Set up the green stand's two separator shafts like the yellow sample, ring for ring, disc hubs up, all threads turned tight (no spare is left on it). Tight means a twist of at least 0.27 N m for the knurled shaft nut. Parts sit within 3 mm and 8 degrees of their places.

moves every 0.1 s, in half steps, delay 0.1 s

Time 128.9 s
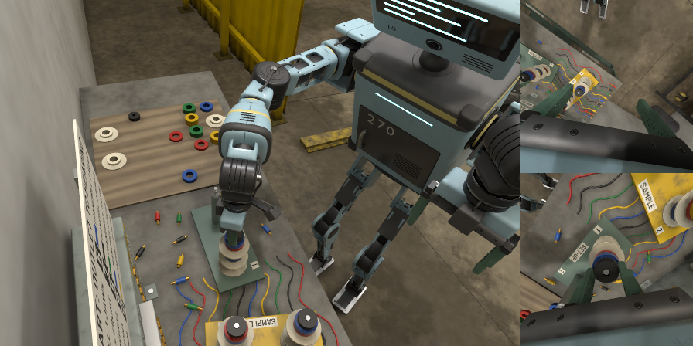C547 R502692375500600500471500404041e518635450 L588626332500600500569500428110e657606339

R500500502500608498500
R500500502500608498500
R500500502502606498500
R500500502502606498500
R500500502500608498500
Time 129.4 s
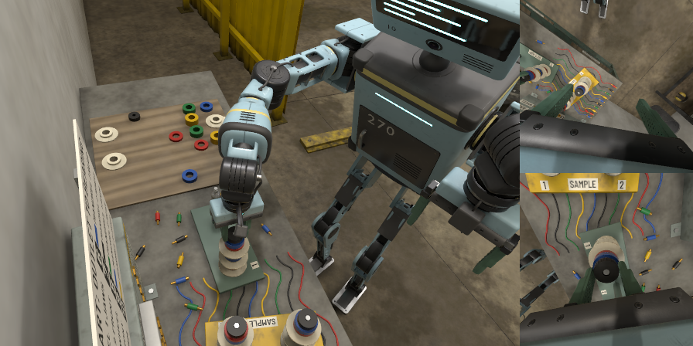C547 R502692375500600500404500474041e518634450 L588626332500600500569500428110e657606339

R502500502500608498500
R502500502500606496500
R502500500500606496500
R502500500500606496500e504490498
R502500500500606498500
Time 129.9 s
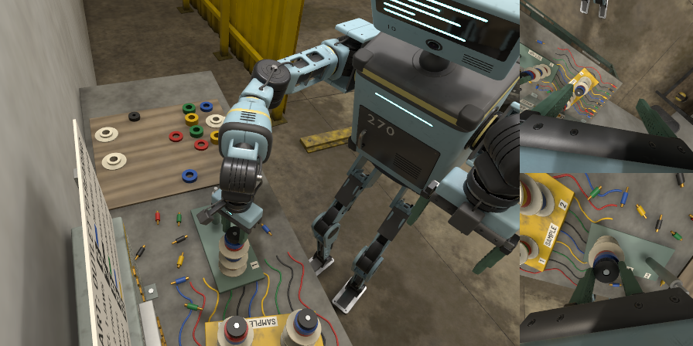C547 R502693375499600500427500568041e518634450 L588626332500600500569500428110e657606339

R502498500500608498500
R502498500498608498500
R502498500498606498500
R502498500498606498500
R502498500498606500500
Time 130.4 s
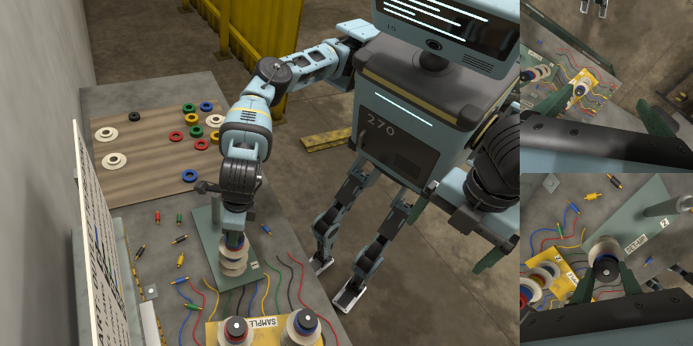C547 R502693375500600500520500598041e519631450 L588626332500600500569500428110e657606339

R502498500500606500500
R502498498500606500500
R502498498500606500500
R502498498500584500500
R500498498500540500500
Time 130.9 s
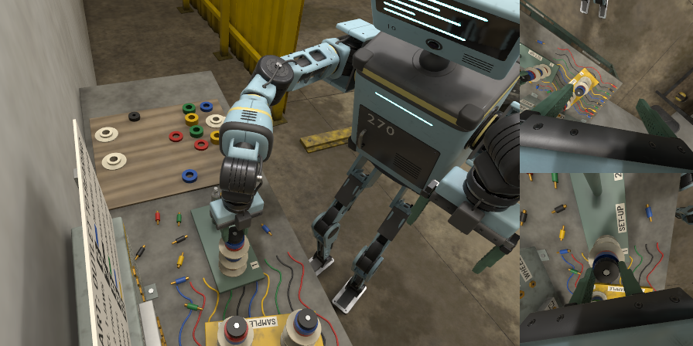C547 R502693375499600500593501535041e519630450 L588626333500600500569500428110e657606339

hold
hold
R500498498498500500510
R500498498498500500509
R500500500
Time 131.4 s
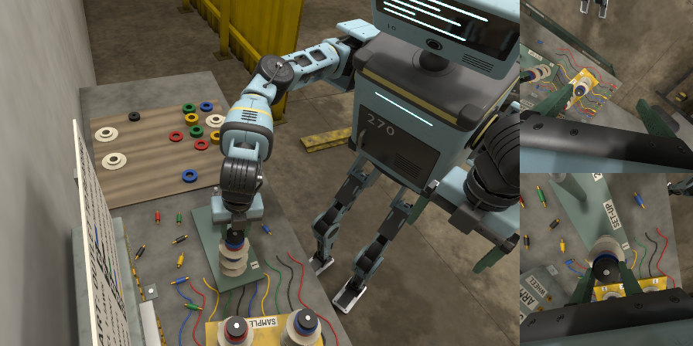C547 R502693375499600500598501518048e519630450 L588626333500600500569500428110e657606339

hold
R500502502500492500500
R500500502500454500500
R500500500500414500500
R500500500500398500500
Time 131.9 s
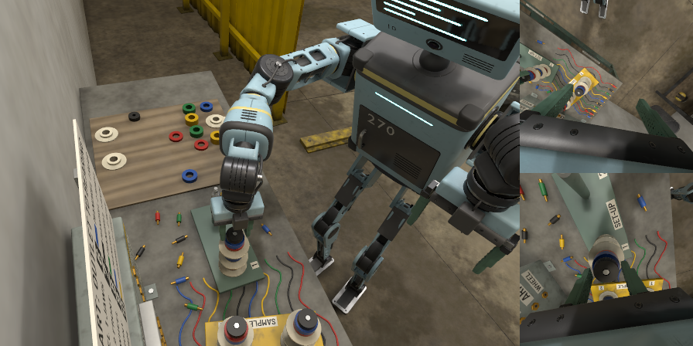C547 R502693375499600499595501533050e519630450 L588626333500600500569500428110e657606339

R500502500500394500500
R500500500500394502500
R500500500500394502500
R500500500500394502500
R500500500500394500500
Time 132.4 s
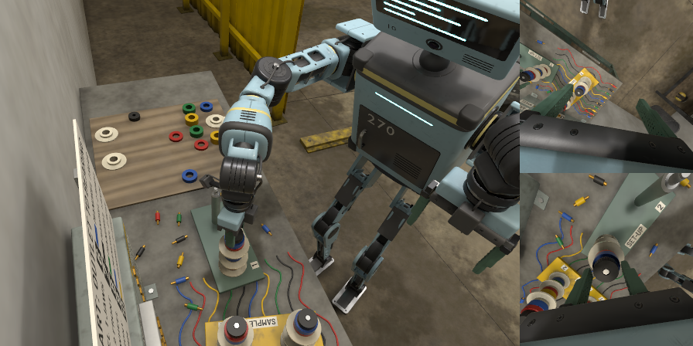C547 R502693375500600500524500597050e518632450 L588626333500600500569500428110e657606339

R500500500500392500500
R500500498500392500500
R500500500500394502500
R500500500498394502500
R500500500498394500500
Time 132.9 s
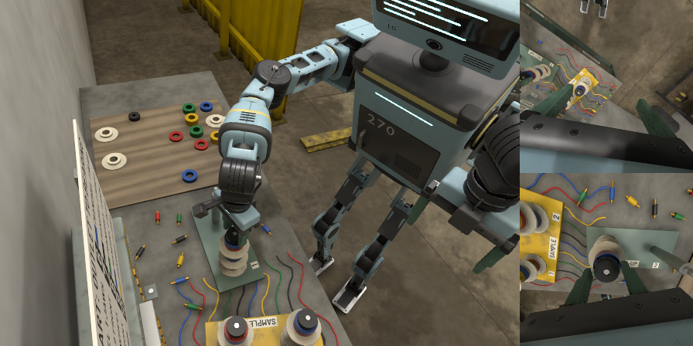C547 R502693375500600500430500571050e519634450 L588626332500600500569500428110e657606339

R500500500500394500500e502496498
R500500500500394502500
R500498500500394502500
R500500502500392500500
R500502500500392500500
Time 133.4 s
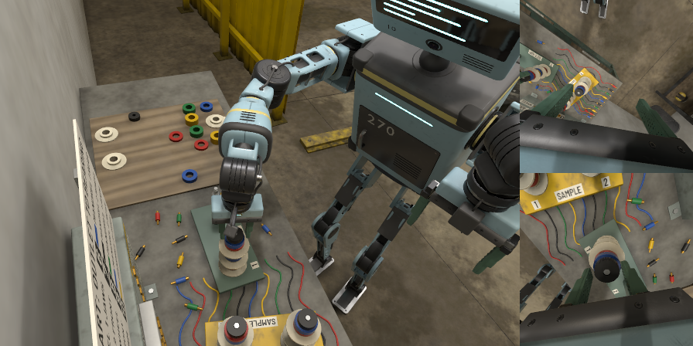C547 R502692375500600500402500478050e518634450 L588626332500600500569500428110e657606339

R498500500500394500500
R500500500500394500500
R502500500500394500500
R500500500500394500500
R500500500500394500500
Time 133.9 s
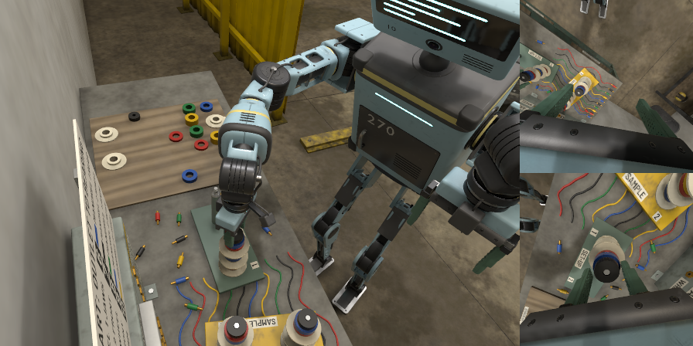C547 R502693375500600501468501405050e518635450 L588626332500600500569500428110e657606339

R500502500498394502500
R500500500498394502500
R500500500500394500500
R500500500500394500500
R500500500500400500500
